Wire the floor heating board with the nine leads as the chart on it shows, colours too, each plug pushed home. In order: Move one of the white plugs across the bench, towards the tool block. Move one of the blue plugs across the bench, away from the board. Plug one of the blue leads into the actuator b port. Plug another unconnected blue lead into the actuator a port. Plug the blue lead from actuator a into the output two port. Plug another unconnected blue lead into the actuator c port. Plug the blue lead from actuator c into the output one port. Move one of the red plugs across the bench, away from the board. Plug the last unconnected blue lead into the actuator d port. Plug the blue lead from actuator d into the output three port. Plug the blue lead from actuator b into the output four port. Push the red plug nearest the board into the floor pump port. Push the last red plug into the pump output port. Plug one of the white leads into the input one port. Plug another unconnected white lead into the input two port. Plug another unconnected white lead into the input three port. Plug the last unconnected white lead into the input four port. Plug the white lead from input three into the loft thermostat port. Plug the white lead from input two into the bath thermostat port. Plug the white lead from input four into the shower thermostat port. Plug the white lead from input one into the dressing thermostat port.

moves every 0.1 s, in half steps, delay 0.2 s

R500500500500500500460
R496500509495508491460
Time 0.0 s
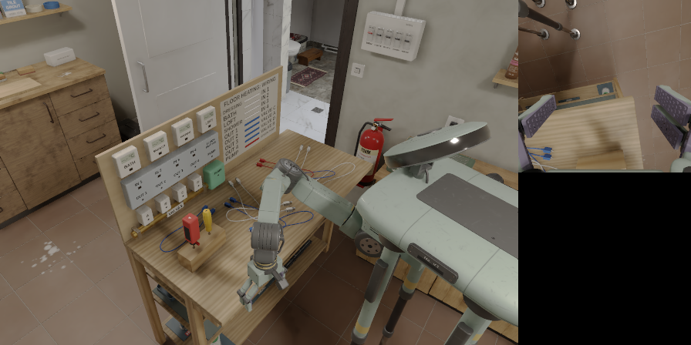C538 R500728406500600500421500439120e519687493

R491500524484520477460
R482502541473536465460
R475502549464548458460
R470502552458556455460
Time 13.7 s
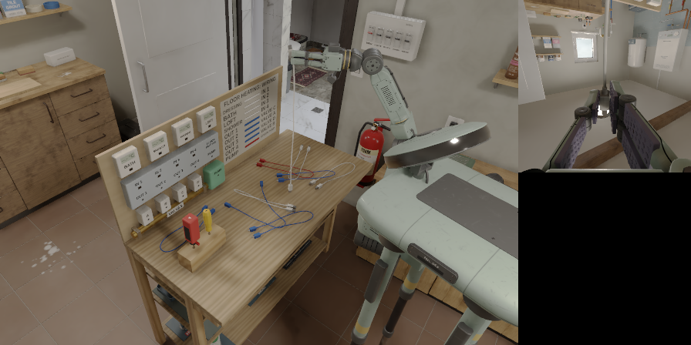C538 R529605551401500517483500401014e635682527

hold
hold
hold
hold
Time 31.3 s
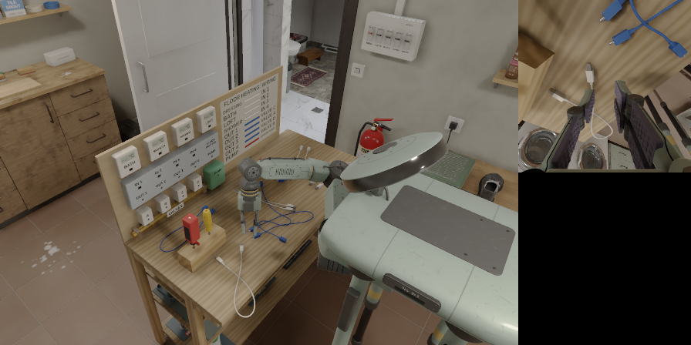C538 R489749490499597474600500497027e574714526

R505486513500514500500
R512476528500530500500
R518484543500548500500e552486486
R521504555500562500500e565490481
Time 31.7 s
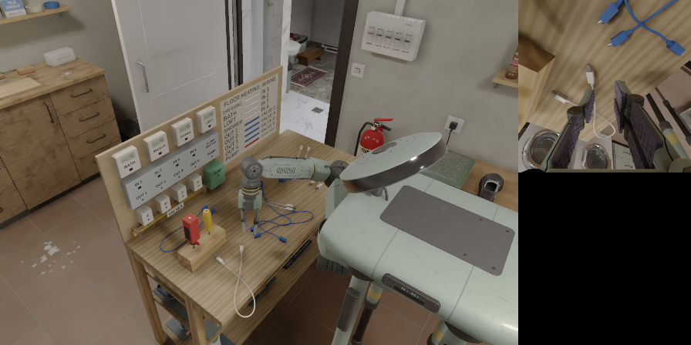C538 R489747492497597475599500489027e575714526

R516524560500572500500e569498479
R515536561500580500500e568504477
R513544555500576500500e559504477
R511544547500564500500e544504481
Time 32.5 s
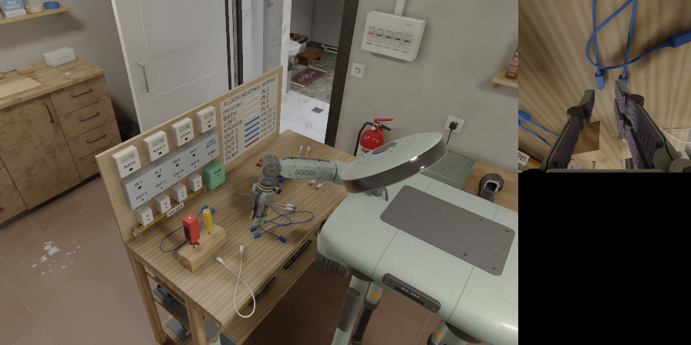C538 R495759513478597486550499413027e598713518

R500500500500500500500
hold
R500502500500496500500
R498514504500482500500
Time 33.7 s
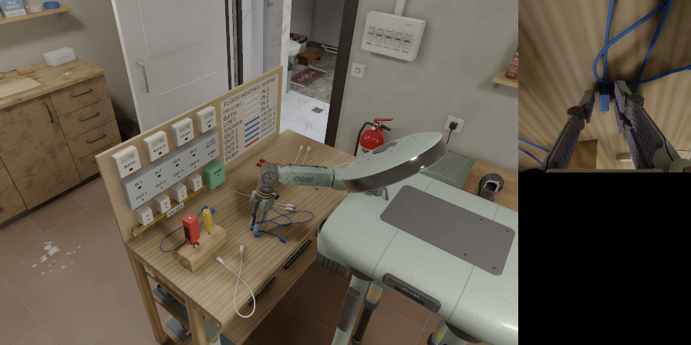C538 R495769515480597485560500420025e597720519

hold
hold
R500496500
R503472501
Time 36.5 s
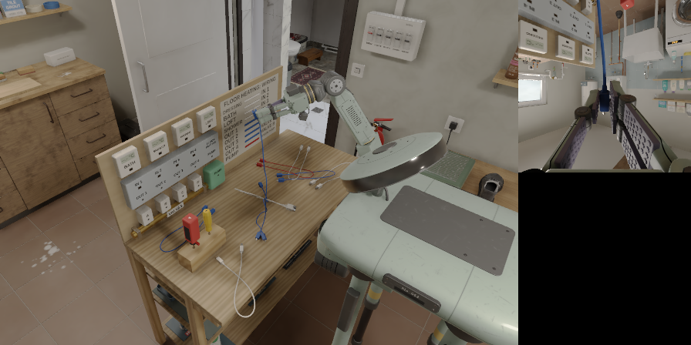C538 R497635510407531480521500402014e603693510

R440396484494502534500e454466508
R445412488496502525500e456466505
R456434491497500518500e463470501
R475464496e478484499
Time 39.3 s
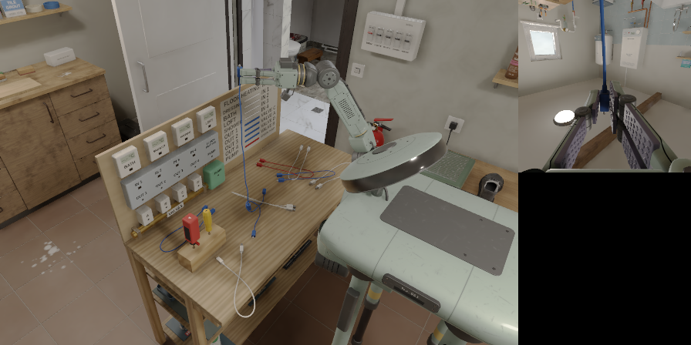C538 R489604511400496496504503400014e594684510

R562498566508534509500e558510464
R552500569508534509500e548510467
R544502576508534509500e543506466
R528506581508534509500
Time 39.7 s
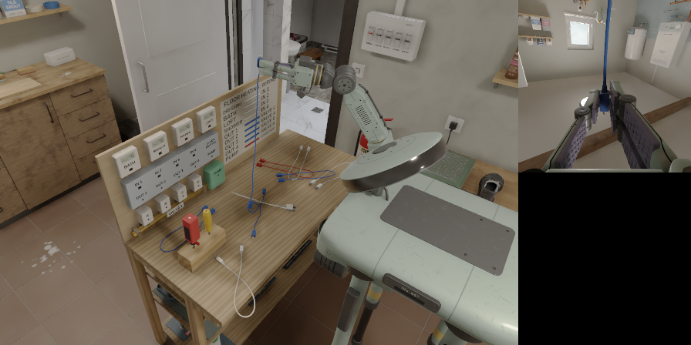C538 R503603525403489521477509403014e609685502

R515512586508536509500
R501518585508534509500e515488478
R488520586508534509500e498492497
R473522585508536509500e477498520
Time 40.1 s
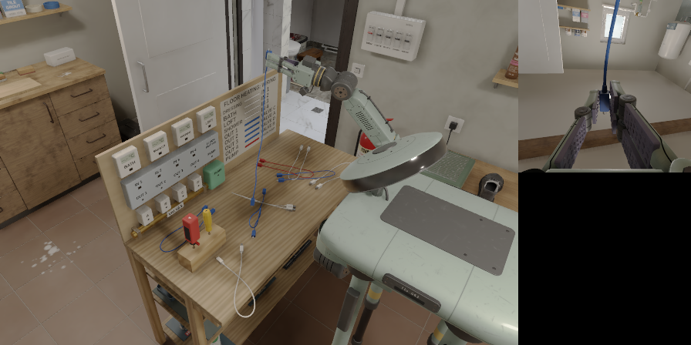C538 R508605545414479547450512414014e617685494

R463524584508536509500e461500537
R455522577506534510500e451504547
R449522576506534510500e433512560
R447524575508536509500e419522568
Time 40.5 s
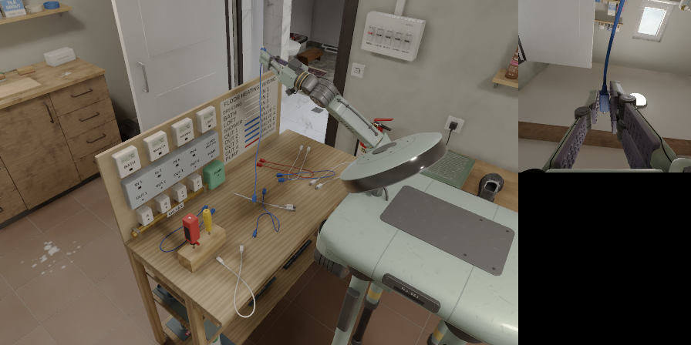C538 R502610562428472564431513429014e613685498

R445528572508536509500e411524566
R461538544509536511500e429530553
R480554517509536511500e451538540
R490572503509536511500e459540533
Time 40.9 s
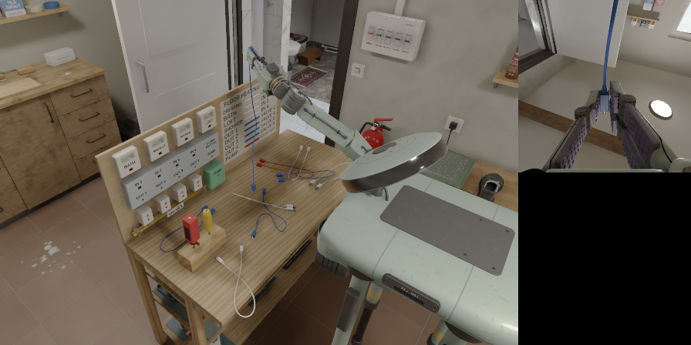C538 R491615577449464578415511449013e597689511

R493586500506536510500e460542530
R493590500506534510500e459542529
R493586500508534509500e452534525
R493576500508536509500e444524523
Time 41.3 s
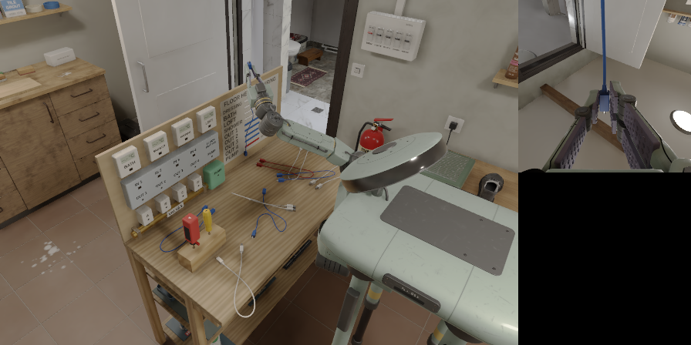C538 R489632578474456586404507474014e588697519

R492564498506534510500e442518520
R495536499504522507500e456508512
Re481502504
hold
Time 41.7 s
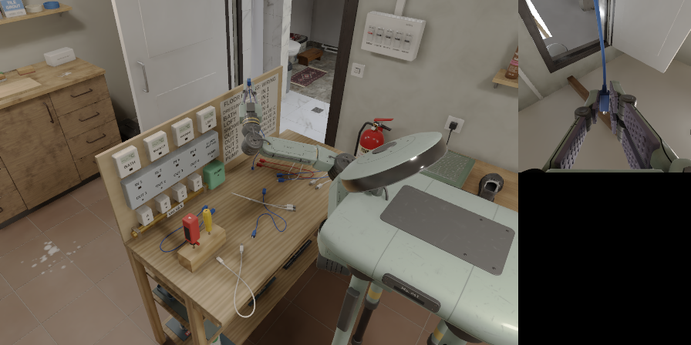C538 R488647578497450587400501498013e577703524

hold
hold
hold
hold
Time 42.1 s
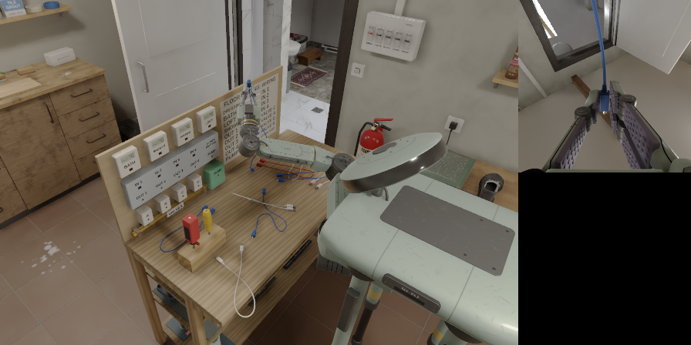C538 R488647578499450587400500500013e575704524

hold
hold
hold
hold
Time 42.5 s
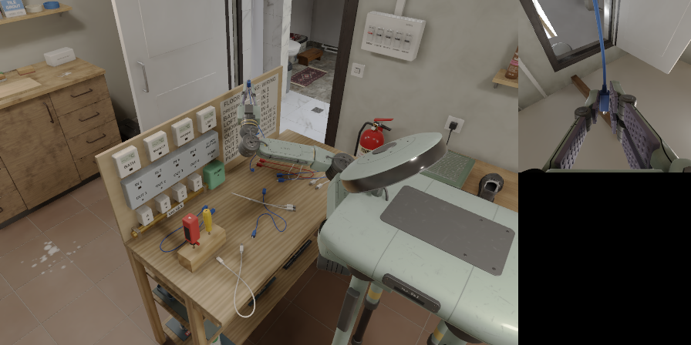C538 R488647578499450587400500500014e575704524

hold
R489518485500494493500
R477540469500488484500
R468564456500488472500e531504494
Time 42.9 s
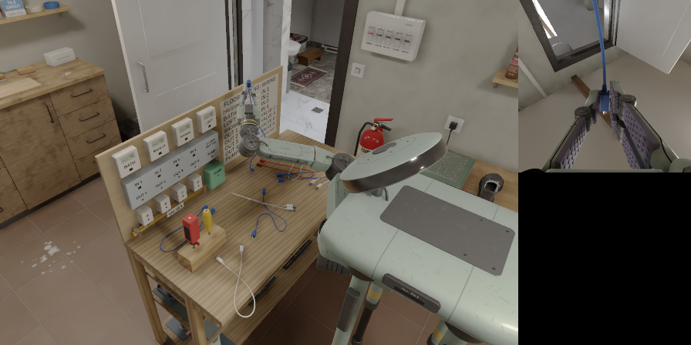C538 R487649577497450587400503498013e576704524

R462580450498492462500e530494492
R456588445493498453500e517484493
R453590444488502447500e500470493
R453588444483506443500e483460494
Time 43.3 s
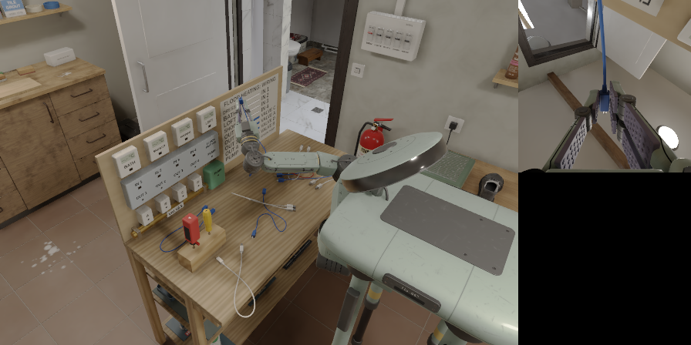C538 R480663567480454586404525491013e581705523

R451588443476508442500e463454496
R448588442466510441500e439456499
R446588439457512442500e413464502
R446586439449512449500e395476503
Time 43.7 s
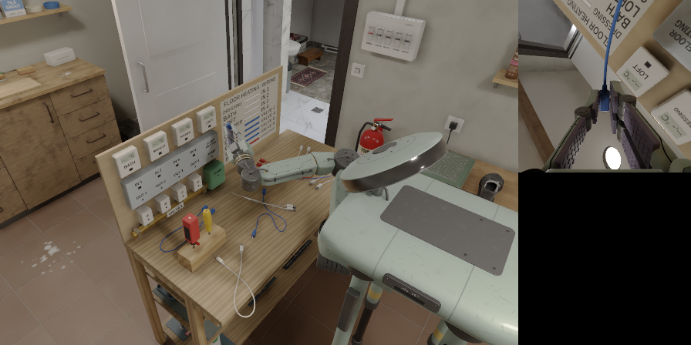C538 R469683554469479593423563489014e577697522

R443586438442514453500e380488501
R441584439437514463500e373508497
R435584436431514469500e375508487
R433582437430514479500e389496477
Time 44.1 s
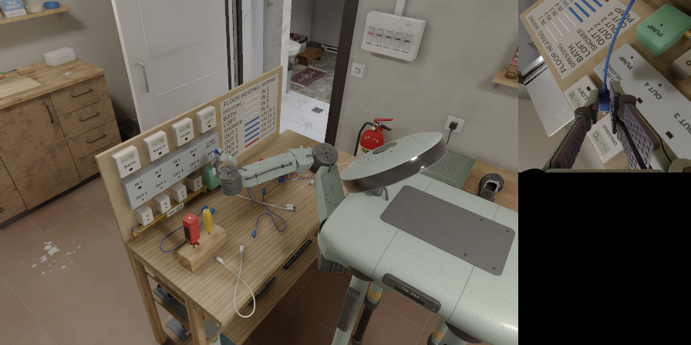C538 R457702541479526594449579466014e556691522

R433578437429516490500e410494473
R431578441431514501500e427504478
R426580444433514509500e437532488
R425582451440512516500e454542497
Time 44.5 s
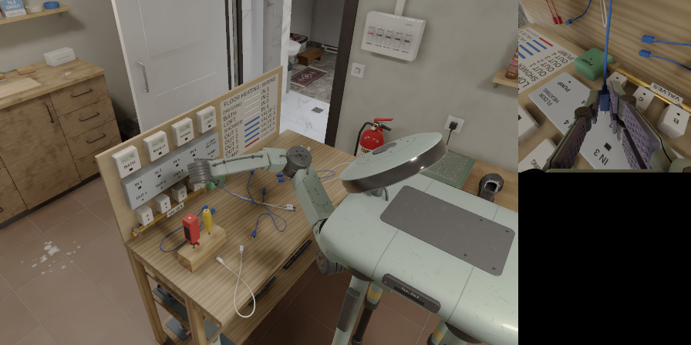C538 R443720527495573568452558434014e531691518

R424584457447512520500e465546500
R425580467456512523500e473558504
R430578479465510523500e481564507
R443562494474506520500
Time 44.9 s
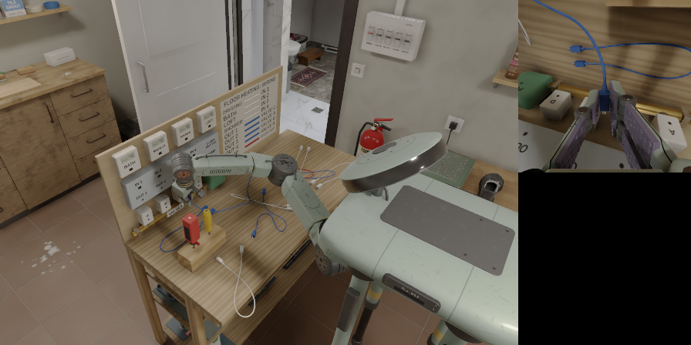C538 R424740515489595529440517422014e517702515

R461540504485504514500
R479520508493502508500
hold
R499500503
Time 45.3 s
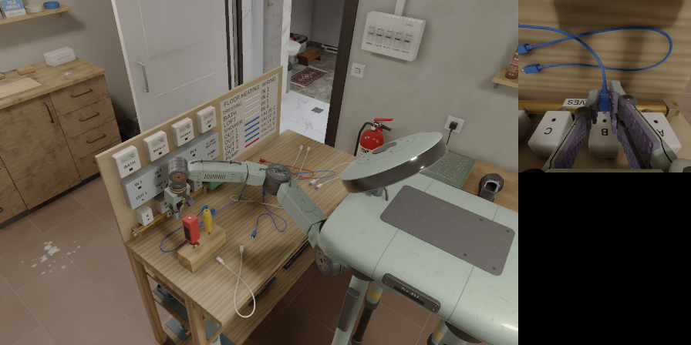C538 R415750515481597516436500423014e514711515

hold
hold
hold
hold
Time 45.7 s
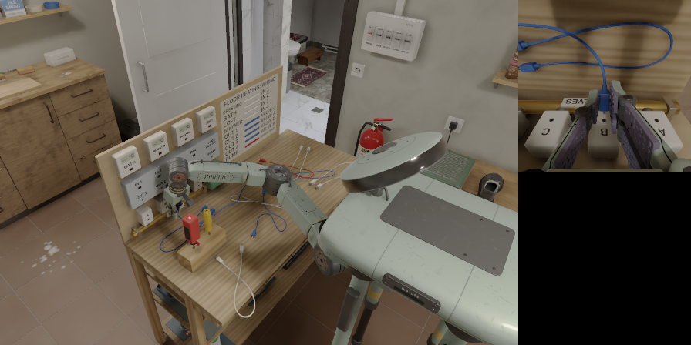C538 R414750515480597516436500423014e514711516

hold
hold
hold
hold
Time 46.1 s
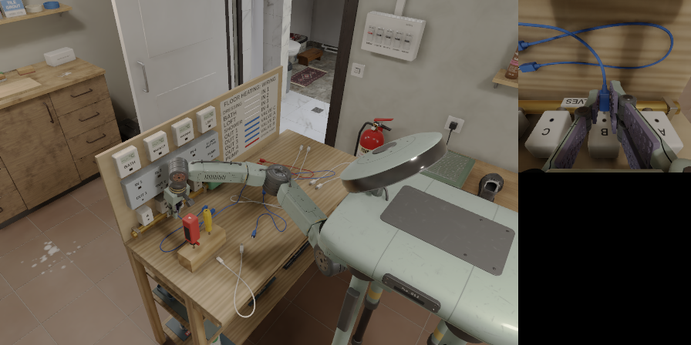C538 R414750515480597516436500423014e514711516

hold
hold
R513504495500492500500
R524510490500480500500
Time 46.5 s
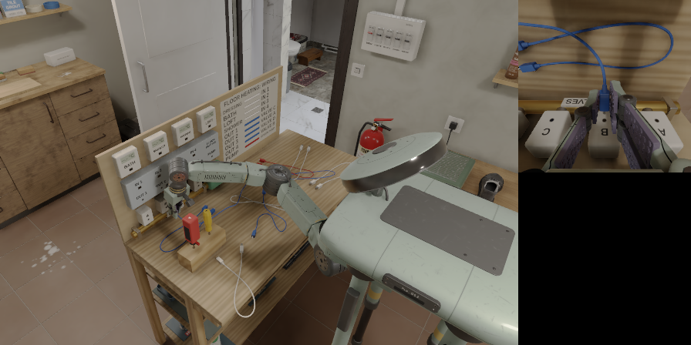C538 R415750515480597516436500423014e514711516

R526514489500464500500
R524518490500448500500
R524524493498432501500e537526520
R522528494497422499500e535526517
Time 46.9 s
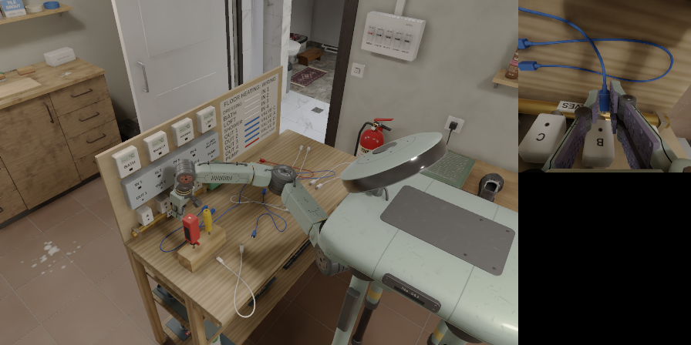C538 R419752513477597513454500411014e519713519

R519532496499420498500e528532512
R514536496500422500500e518534508
R511538498500434500500
R509536499500450500500
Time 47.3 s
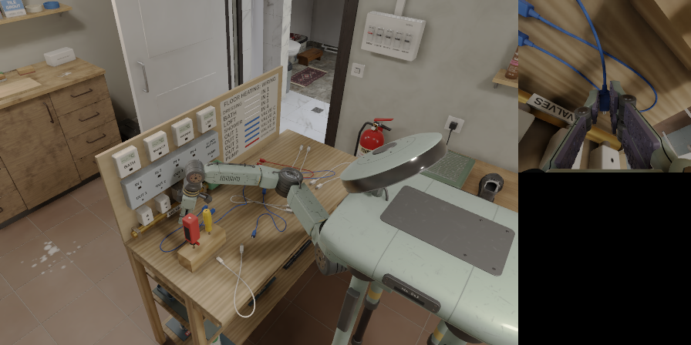C538 R424759512474597497510500401014e527720522

R506538499500468500500
R503536501500486500514
R500522500
hold
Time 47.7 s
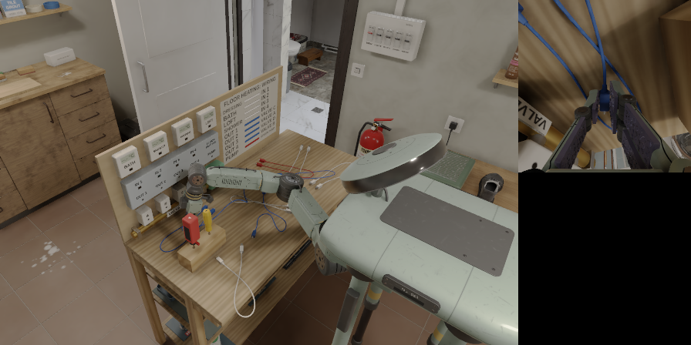C538 R426767512476597489542500409014e528726523

R500500500
hold
hold
hold
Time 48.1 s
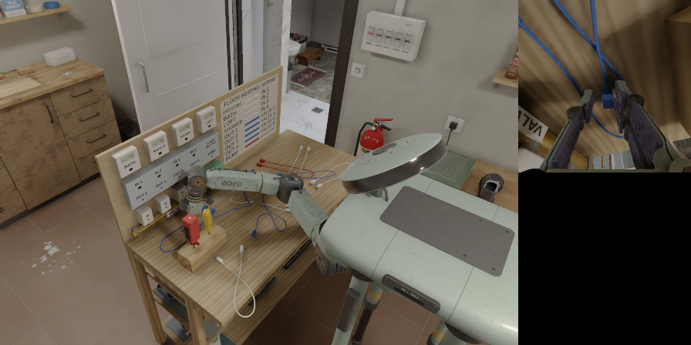C538 R425769512476597489542500409028e528728523

hold
hold
hold
R502502496500490500500
R503504494500482500473
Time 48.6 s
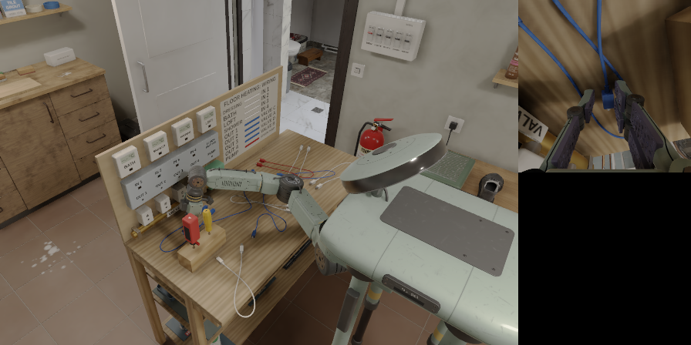C538 R425769512477597489542500409028e528728523

R501504495500488500500
hold
hold
R499502503
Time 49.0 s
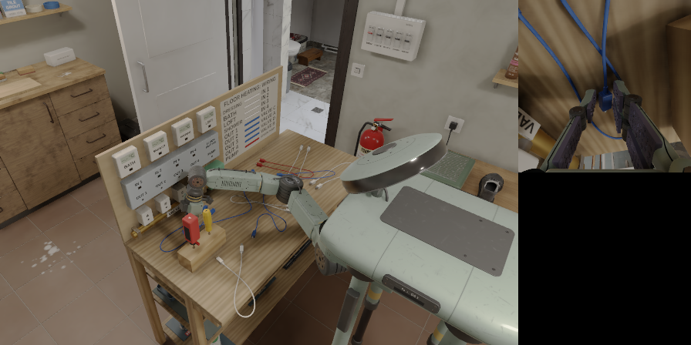C538 R426769511478597487550499413021e528729523

hold
R498500501
R498482501500506500500e503484501
R498462501500516500500
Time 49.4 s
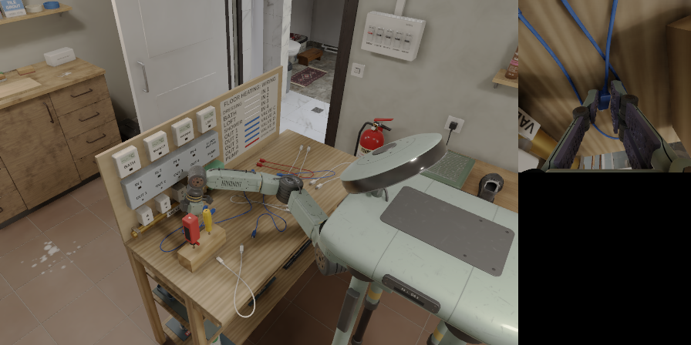C538 R426769511478597487550499413017e528729523

R497452502503536501500
R492452502502558499500
R486452504500580500500e488458495
R479454503500594500500e482450489
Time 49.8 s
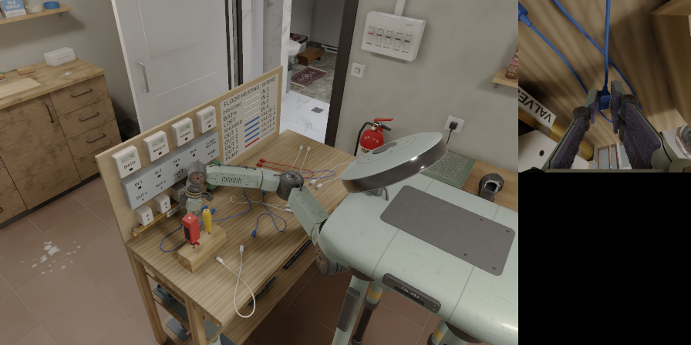C538 R425761511475597492531500405017e528724523

R472460507500594500500e464456482
R467466510500588500500e453460474
R464478514501570502500
R470494515501550502500
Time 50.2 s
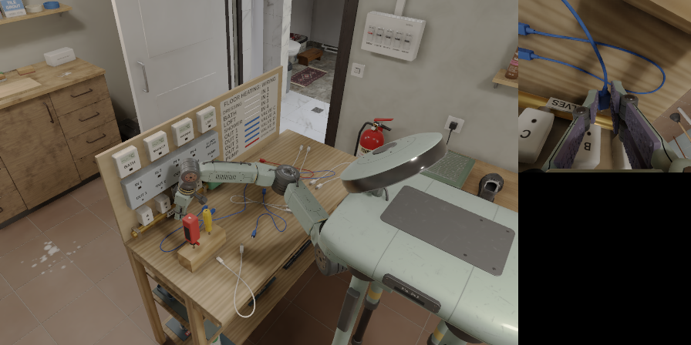C538 R419751513477597511457500410017e520712519

R481500511500528500500
hold
hold
hold
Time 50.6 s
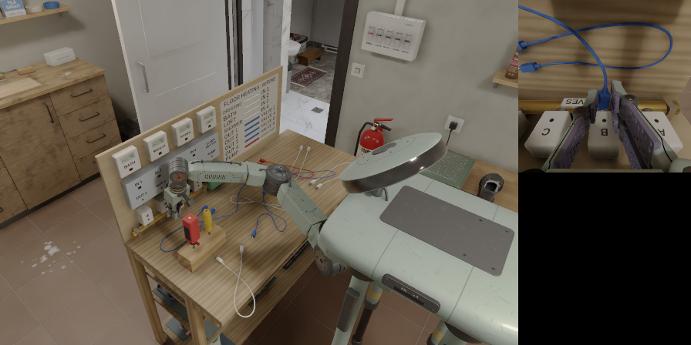C538 R414750515480597516436500423017e514711516

hold
hold
hold
R487500510499488498500
R476500519495478496500
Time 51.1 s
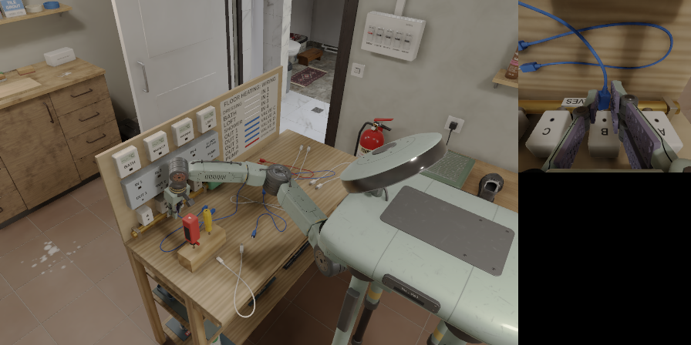C538 R415750515480597517436500423017e514711516

R480500514496484498500
R493500504500494500500
hold
hold
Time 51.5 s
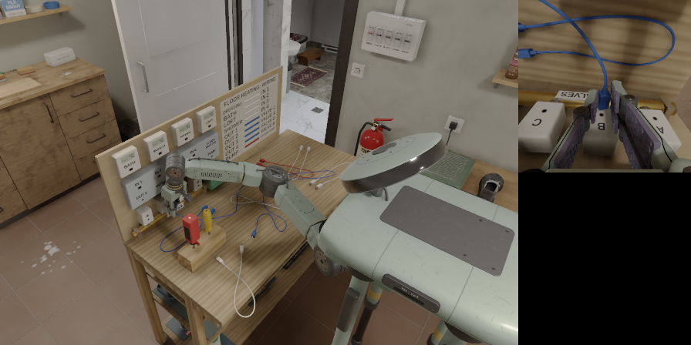C538 R411750518481597512445499417017e511711514

hold
R497500502
R493500504
R491500505
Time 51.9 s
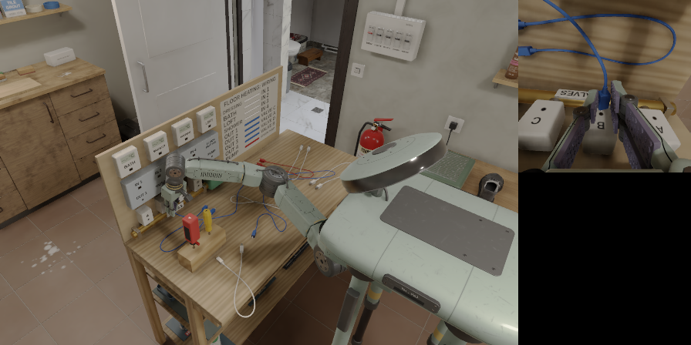C538 R411750518480597513445500416017e511711514

R492500507
R492500507
R492500507
R491500508
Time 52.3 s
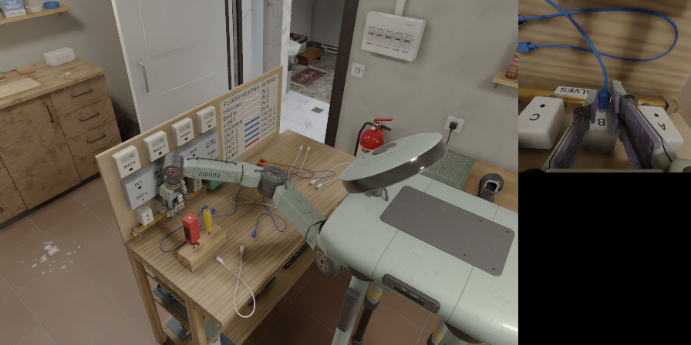C538 R410750519481597512445500416017e509711513

R492498510
R490498511
R491500512
R489500513
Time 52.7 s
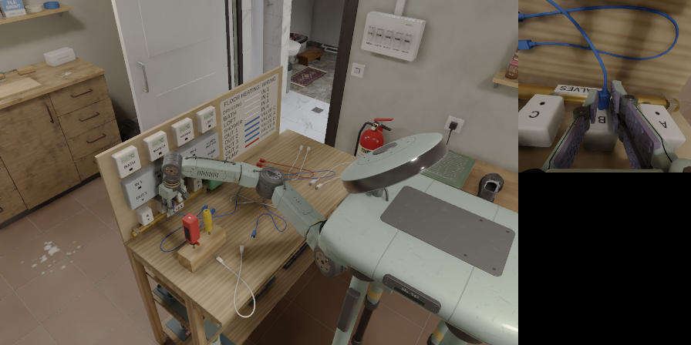C538 R409749520482598512445500416017e508711512

hold
R490502511
R492504507
R493504504
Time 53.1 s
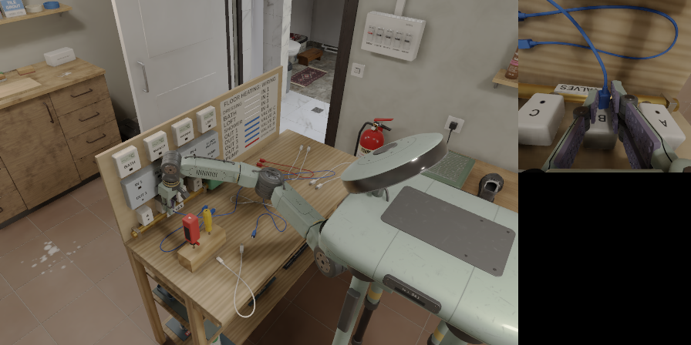C538 R409749520482598511446500416016e507711511

R494504501
Re501494502
hold
R495504503
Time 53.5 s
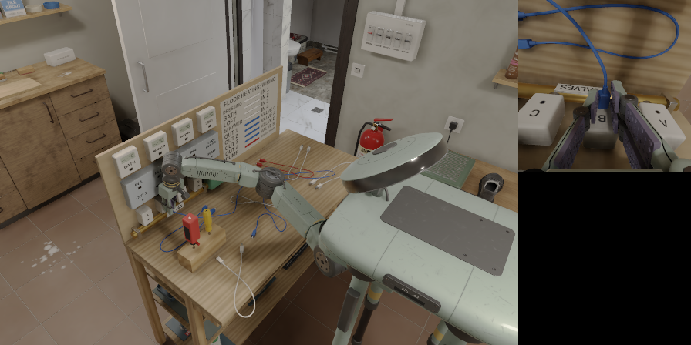C538 R409749520481598512445500416016e508711512

hold
hold
R497502499
R499500498500500500500
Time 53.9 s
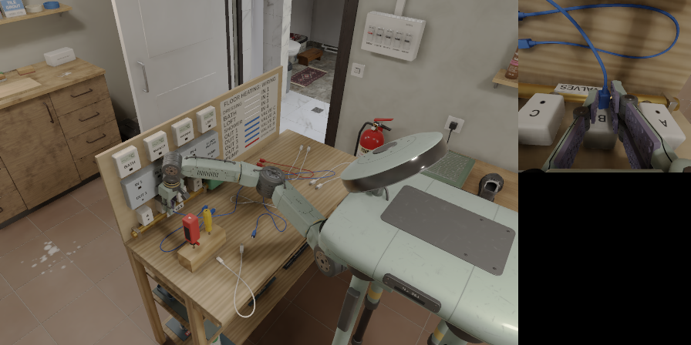C538 R409749520481597512445500417016e508710512

R499500498502500503500
R499502498504500507500
R499502498507500508500
R499502498507500508500
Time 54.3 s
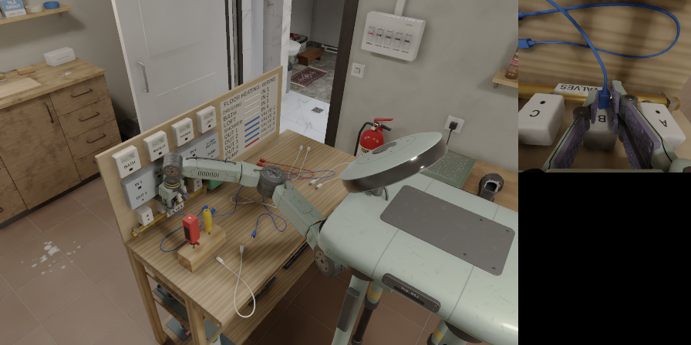C538 R409749520480597514445500417016e509710512

R498500501
R496498505
R493498508
R491498512
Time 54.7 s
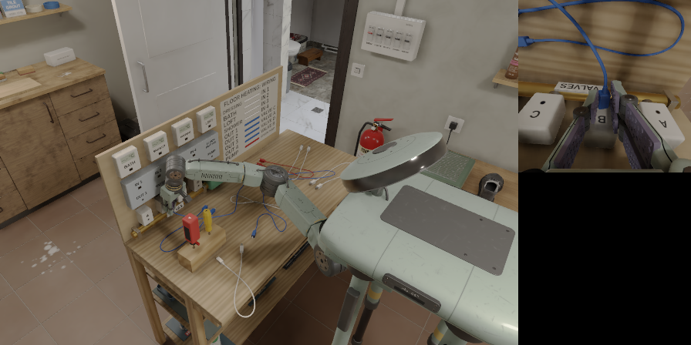C538 R409750520477596517445501417016e511711514

R489498513
hold
R496500505
R497500502
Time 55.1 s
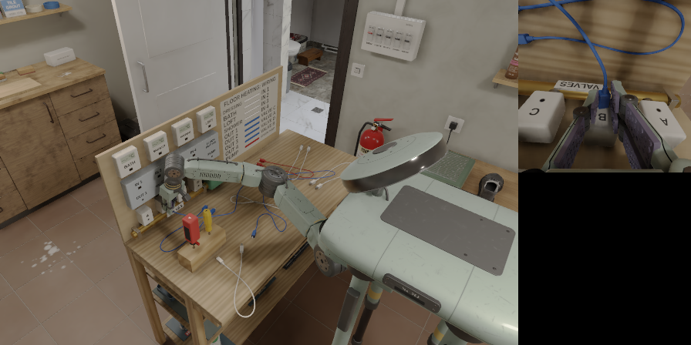C538 R408750520477596516445501417016e510711513

R499502498
R501502497
R501500497
R501500497
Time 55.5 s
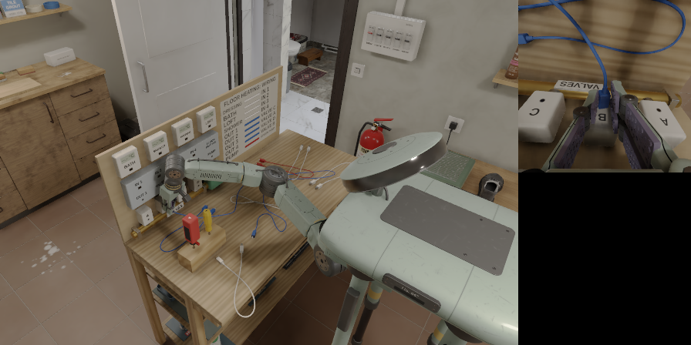C538 R408750520476595518444501417016e511711514

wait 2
R499500498
R499500498500498500511
R497500499
hold
R497500499498500501500
hold
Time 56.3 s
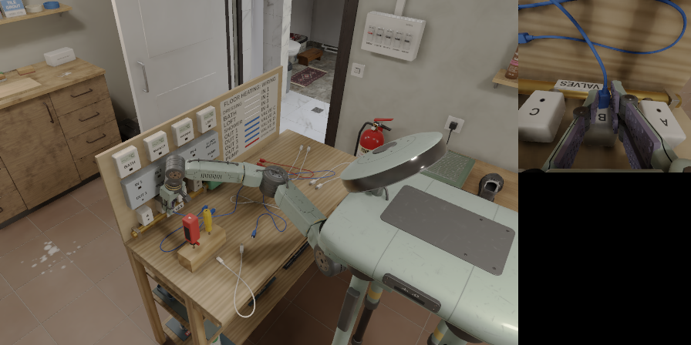C538 R408750520476595518445501417016e511711514

hold
R500500500
hold
R502496499
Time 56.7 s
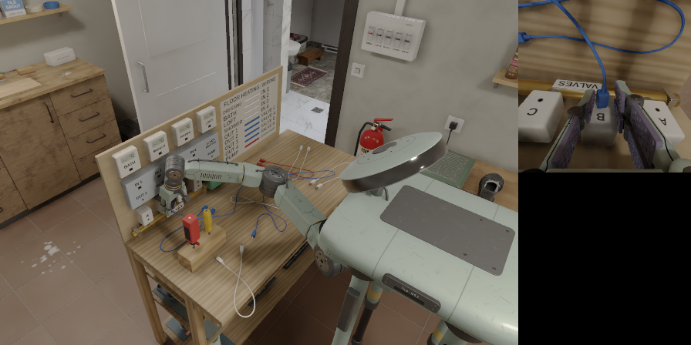C538 R408750520475595517445501417027e511711514

R507480496500502500500
R515462494500508500500e504476500
R531456501500524500500e515466503
R548464511499542498500
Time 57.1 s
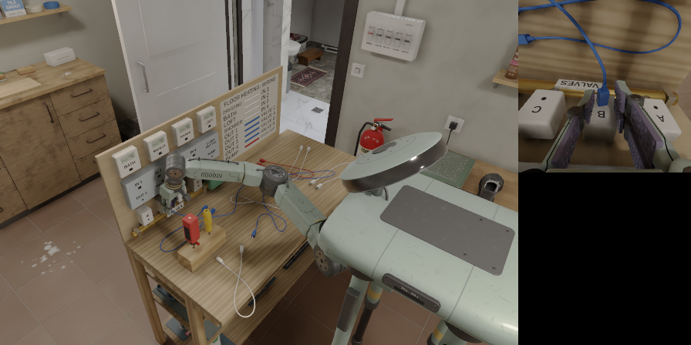C538 R409747519475595517444500417027e511711514

R561484522497558499500
R571500530497574499500
R571518535496584498500e526496513
R569530534496590498500e519500510
